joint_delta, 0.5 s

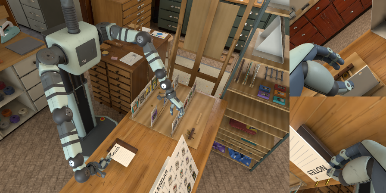R joints 58 31 56 14 -1 -85 47, 508 -289 64, -4 100 -1, -4 -2 -100, 0, tips 13 34 104, 20 43 105, 7 44 105, -8 30 51. L joints 102 6 23 62 8 4 -4, 703 113 170, 13 -25 -96, -99 -9 -11, 33, tips 12 -17 105, 20 -62 105, 6 -62 105, -9 -33 55. Torso joints 822. Base. Camera 915 -620 1048, -37 61 -71, 83 55 4

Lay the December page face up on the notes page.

R539545457611436563562501t502518492i498492496m498492495r500500500 L493499499495498501499490t500493500i500505500m500505500r500500500 B500500500
